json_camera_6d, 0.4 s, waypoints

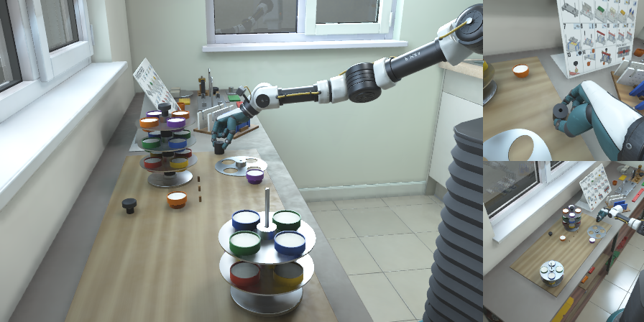R -74 -57 1421, -30 95 -6, -79 -21 57, 15, tips 15 25 124, 16 65 125, 7 44 66, -10 41 58, -22 40 53. Base. Camera 504, -1 -93 -36
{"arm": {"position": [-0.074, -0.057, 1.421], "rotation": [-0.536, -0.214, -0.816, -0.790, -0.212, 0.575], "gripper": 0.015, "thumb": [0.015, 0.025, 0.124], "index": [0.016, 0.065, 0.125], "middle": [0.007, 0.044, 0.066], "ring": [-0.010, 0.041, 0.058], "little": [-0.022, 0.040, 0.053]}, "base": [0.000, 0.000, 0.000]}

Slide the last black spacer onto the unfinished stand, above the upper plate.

{"arm": {"position": [-0.073, -0.067, 1.410], "rotation": [-0.537, -0.215, -0.816, -0.790, -0.213, 0.575], "gripper": 0.000, "thumb": [0.017, 0.042, 0.119], "index": [0.018, 0.048, 0.120], "middle": [0.007, 0.044, 0.063], "ring": [-0.010, 0.042, 0.056], "little": [-0.022, 0.041, 0.051]}, "base": [0.000, 0.000, 0.000]}
